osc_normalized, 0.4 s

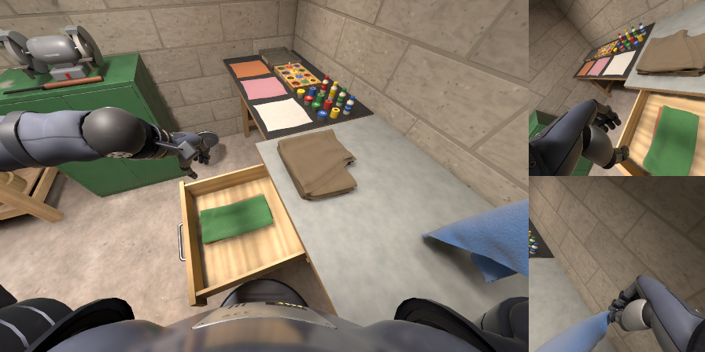R 243 -509 1311, 22 -22 -95, 69 -66 30, 0, tips 14 41 125, 21 51 126, 2 48 125, -13 47 122, -27 49 110. L 434 177 1002, 1 0 -100, -96 29 -1, 38, tips 15 -21 124, 21 -73 125, 4 -73 125, -13 -74 122, -27 -76 109. Base. Head 0 53. Camera 125 0 1368, 61 0 -80, 0 -100 0

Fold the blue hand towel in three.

[0.196, 0.103, 0.005, -0.005, -0.007, 0.094, 1.00, 0.000, 0.000, 0.000, 0.000, 0.000, 0.000, 0.000, 0.000, 0.000, 0.000, 0.000, 0.000, 0.000, 0.000, 0.000, 0.002, -0.007, -0.001, 0.000, 0.000, 0.000, 0.22, 0.000, 0.000, 0.000, 0.000, 0.000, 0.000, 0.000, 0.000, 0.000, 0.000, 0.000, 0.000, 0.000, 0.000, 0.000, 0.000, 0.000, -0.103, 0.000, 0.000]
